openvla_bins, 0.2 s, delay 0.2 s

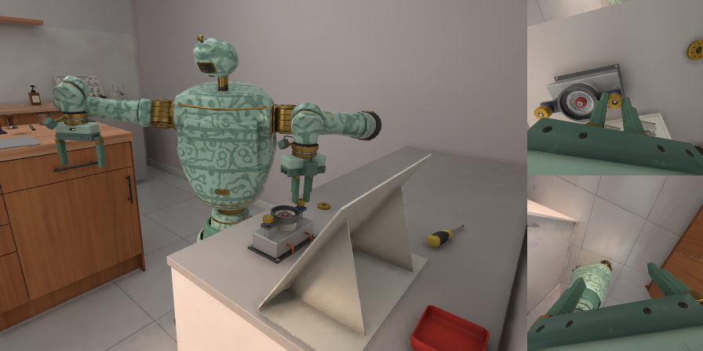R -557 -41 990, -3 95 32, -99 -6 9, 110. L 101 61 874, -4 94 33, 91 -10 39, 24. Base. Camera 447, 2 -95 -32

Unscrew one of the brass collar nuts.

128 128 128 128 128 128 255 128 128 129 130 42 99 1 128 128 128
